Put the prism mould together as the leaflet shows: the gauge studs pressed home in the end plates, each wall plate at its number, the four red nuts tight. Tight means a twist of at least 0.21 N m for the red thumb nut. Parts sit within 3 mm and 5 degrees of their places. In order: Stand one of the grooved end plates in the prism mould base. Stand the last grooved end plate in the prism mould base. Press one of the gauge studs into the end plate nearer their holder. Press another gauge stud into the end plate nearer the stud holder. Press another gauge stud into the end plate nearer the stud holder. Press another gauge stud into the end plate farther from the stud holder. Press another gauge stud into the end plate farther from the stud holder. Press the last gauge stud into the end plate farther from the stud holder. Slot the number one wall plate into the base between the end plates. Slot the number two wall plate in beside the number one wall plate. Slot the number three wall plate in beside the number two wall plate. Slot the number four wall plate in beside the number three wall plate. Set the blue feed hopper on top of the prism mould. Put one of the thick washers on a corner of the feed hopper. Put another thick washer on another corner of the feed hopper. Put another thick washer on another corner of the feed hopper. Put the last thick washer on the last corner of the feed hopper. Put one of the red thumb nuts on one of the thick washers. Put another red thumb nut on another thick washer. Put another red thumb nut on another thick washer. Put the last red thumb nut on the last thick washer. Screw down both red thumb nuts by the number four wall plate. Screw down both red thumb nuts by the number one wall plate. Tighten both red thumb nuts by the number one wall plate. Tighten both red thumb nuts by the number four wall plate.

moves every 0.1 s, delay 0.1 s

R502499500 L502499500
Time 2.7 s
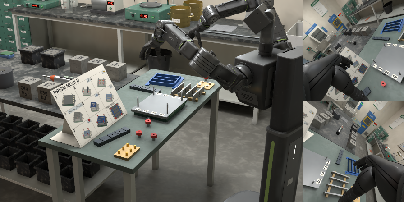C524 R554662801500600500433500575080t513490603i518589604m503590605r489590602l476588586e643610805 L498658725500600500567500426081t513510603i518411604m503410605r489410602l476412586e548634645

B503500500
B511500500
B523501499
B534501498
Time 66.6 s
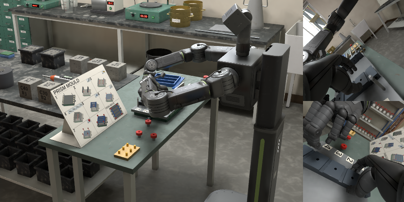C524 R492737777516598485449495414033t507516604i520561605m505563606r492536547l482535543e565683823 L512726762517594529454534418031t513482604i520439605m505439605r491466555l482467549e505688658

R502495501483496510500e510522507 L497504492523500487500i500499500
R504495504480498511500e514525510 L497504493523499487500r501500500
R505496506479499512500t508537486e518528511 L497504493522499487500i500499500m500499500
R505496507479500512500e518528509 L498504493520499488500
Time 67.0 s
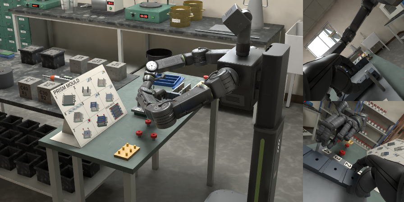C524 R491736777505594465454471416033t507516604i520561605m506563606r492536547l482535543e570690827 L511727760530580552461560430032t513483605i520438605m505438606r492466555l482467550e511698653

R506497507479500512500 L499504494517500491500
R506497507479500512500t509537485 L499503496513500493500e512524500
R506498507480500511500e513535496 L500501498e508517502
R506498507481501510500e511533493
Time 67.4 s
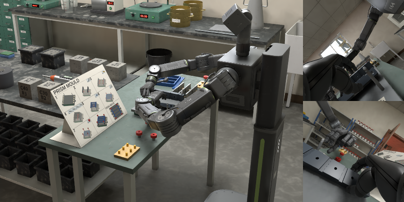C524 R492735778493583444459447426033t509516604i520561605m506563606r492536547l482535543e575700828 L510728759536568564467574441033t513483605i520438605m505438605r492466555l482467550e515705651

R505498506485501509500
R504498504489500507500t509538485
R503501503492500504500
hold
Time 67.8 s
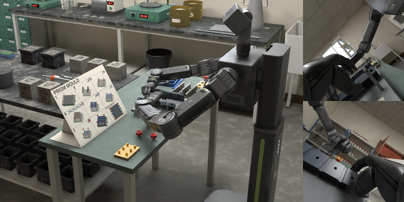C524 R493733779488576436465436431033t510515604i520561605m506562605r492536547l482535543e577705826 L511728758536567565468574442033t513483605i520438605m505438605r492466555l482467550e515706652

R502503504494502501500
hold
Rt509539485
R503501503
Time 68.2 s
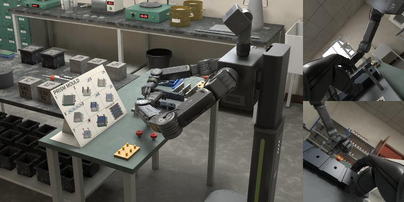C524 R492734779487577438464438431034t511515604i520561605m507562605r492536547l482535543e577705827 L510728758537567565468574442033t513483605i520438605m505438605r492466555l482467550e515706652

hold
hold
L502499503
hold
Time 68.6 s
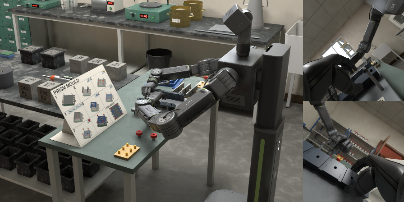C524 R492734779487577437464438431034t511515604i520561605m506562605r492536547l482535543e577705827 L510728758537567565468574442033t513483605i520438605m505438605r492466555l482467550e515706652

hold
Rt509539484
hold
hold
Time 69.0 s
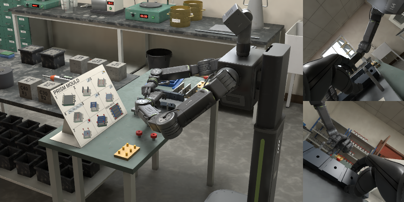C524 R493734779487577437464438431034t512515604i520561605m507561605r492536547l482535543e577705827 L511728759537567565468574442033t513483605i520438605m505438605r492466555l482467550e515706652

L503502504501498500500
L505504507502496499500e506511500
L508507511504493498500e511520501
L510510515505491498500e515526503
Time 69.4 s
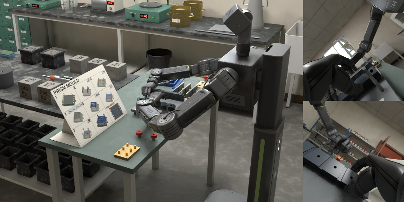C524 R493734779487577437464438430034t513514605i520561605m506561605r492536547l482535543e577705827 L512729760535565567470576442033t513483605i520438605m505438605r492466555l482467550e517709652

L510512517504492498500e515527506
L509512517503495499500e513525509
L507510514e510521510
L506508511t500495500i500503500m500503500e508515508
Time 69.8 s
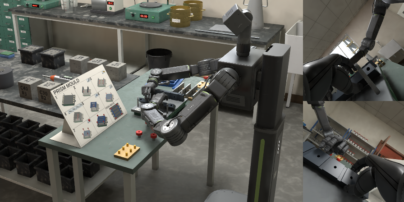C524 R493734779487577437464438430034t513514605i520561605m506561605r492536547l482535543e577705827 L514733765531562572476579443033t513483605i520438605m505438605r492466555l482467550e521717655

L504504507500499500500t500493500i500505500m500505500
L503503504t500493500i500505500m500505500
Lt500499499i500505500m500505500
Lt500500499i500505500m500505500
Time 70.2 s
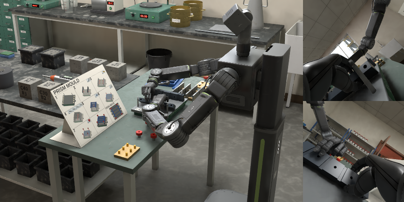C524 R493734779487577437464437431034t513514605i520561605m506561605r492536547l482535543e577705827 L515734767531561573476579443024t513480605i520444605m505443605r492466555l482467550e522720656

Li500505500m500505500
Li500505500m500505500
Li500505500m500505500
Li500505500m500505500
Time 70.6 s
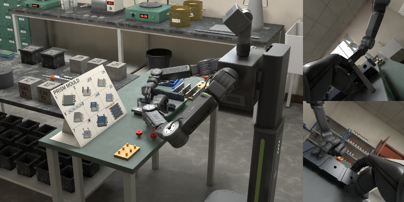C524 R493734779487577437464438430034t513514605i520561605m506561605r492536547l482535543e577705827 L515734767531561573476579443019t512481604i520450606m505449606r492466555l482467550e522720656

Rt508539484i498483495m498481491 Li500506500m500501500
Lt501491499i499504499m500504498
Lt502476493i498510495m499510494r500500498l500500499
Lt504465485i496516492m499516491l500500498
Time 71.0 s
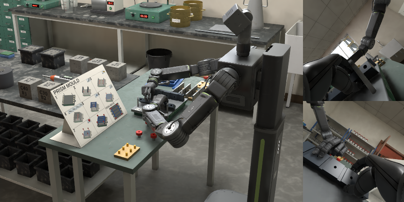C524 R493734779487577438464438430034t513514605i520560605m506561605r492536547l482535543e577705827 L515734767531561573476579443016t513480605i520452606m505451606r492466555l482467550e522720656

Lt505463482i496517491m499517490r500500497
R503502503t506531491i498487497m499486495 Lt505463482i497519491m500518490l500500498
R502501502t502511498i499496499m500495498 Lr500500498l500500498
R502500502t499500500i500501500m500501500 L502499502i493517492r500500498
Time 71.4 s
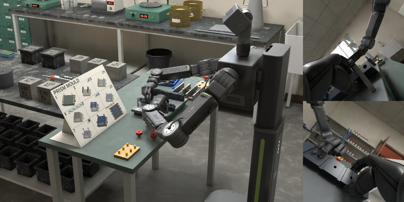C524 R493734779487577438464438430035t514513605i520560605m505560605r492536547l482535543e577705827 L515735767531561573477579443014t512479604i522453605m504452605r492466552l482467547e522720656

R502498502t500499500i500502500m500502500 Lr499500498l501499498
R503497503i500503500m500503500
R504495505t501500499i500503500m500503500 Lm500516491r500500498l500499498
R505493506t501497499i500505500m500506500r500499501l500500501
